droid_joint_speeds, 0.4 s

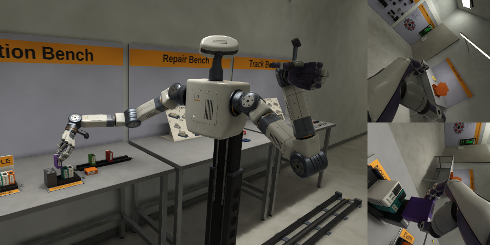R joints 27 54 -6 56 -79 70 49, 601 -553 149, 68 -8 -73, 12 99 0, 46, tips 15 17 124, 24 78 125, 6 78 125, -10 42 56, -22 42 51. L joints 26 56 38 133 25 -88 114, 431 527 655, 100 -5 7, -5 -100 1, 96, tips 15 12 123, 21 -106 124, 4 -106 125, -13 -107 122, -28 -104 102. Torso joints 830. Camera 1144 797 654, -72 -66 -22, -68 73 4

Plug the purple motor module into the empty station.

[-0.03, -0.02, 0.00, -0.03, -0.01, -0.04, -0.04, 0.67, 0.000, 0.000, 0.000, 0.000, 0.000, 0.000, 0.000, 0.000, 0.000, 0.000, 0.000, 0.000, 0.000, 0.000, 0.000, 0.00, 0.00, 0.00, 0.00, 0.00, 0.00, 0.00, 0.00, 0.000, 0.000, 0.000, 0.000, 0.000, 0.000, 0.000, 0.000, 0.000, 0.000, 0.000, 0.000, 0.000, 0.000, 0.000, 0.000]
